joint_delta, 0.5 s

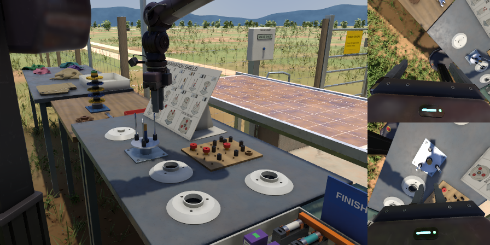R joints 91 53 -114 126 -71 -13 70, 346 -194 179, 0 0 -100, 100 0 0, 26. L joints -26 136 32 105 -76 38 133, 462 318 443, 0 0 -100, 0 -100 0, 110. Torso joints 911. Base. Camera -511 -593 440, 89 32 -32, 34 -94 0

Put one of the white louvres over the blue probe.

R369680431525639353596537 L497502500496501501499500 B500500500
